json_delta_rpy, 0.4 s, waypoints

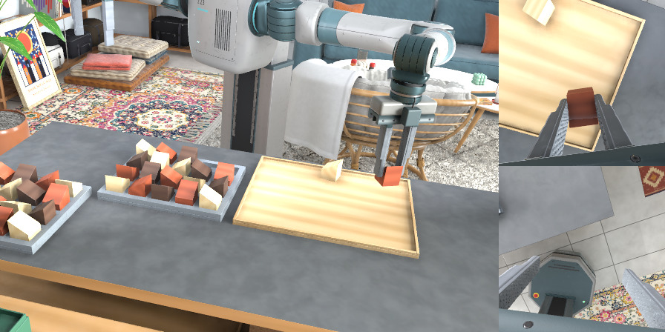R 513 -93 257, 0 0 -100, 0 -100 0, 128. L 360 758 117, 1 1 -100, -80 60 0, 39. Base. Camera 1329 1114 620, -70 -54 -47, -64 77 7

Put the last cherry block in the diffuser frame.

{"right": {"position": {"x": 0.5, "y": -0.1, "z": -0.3}}, "left": {"position": {"x": 56.8, "y": -153.6, "z": 15.7}, "rotation": {"roll": -0.1, "pitch": 0.3, "yaw": 22.9}, "grip": 0.21}, "base": {"forward": 0.0, "left": -0.2, "turn_left": 0.0}}
